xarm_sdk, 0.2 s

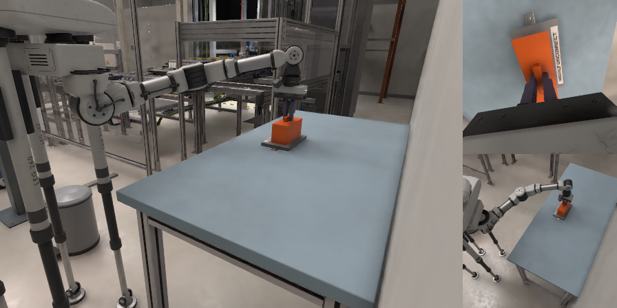R 834 312 961, 1 1 -100, -92 38 0, 13. Base. Camera 812 -753 1201, -17 92 -35, 98 19 1
arm.set_servo_cartesian([833.8, 312.5, 960.6, -179.9, 0.7, -112.4])
arm.set_gripper_position(101)
base.move(0.0, 0.0, 0.0)

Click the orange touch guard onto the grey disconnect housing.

arm.set_servo_cartesian([833.9, 312.5, 963.6, -180.4, 0.6, -112.4])
arm.set_gripper_position(225)
base.move(-0.2, 0.1, 0.0)
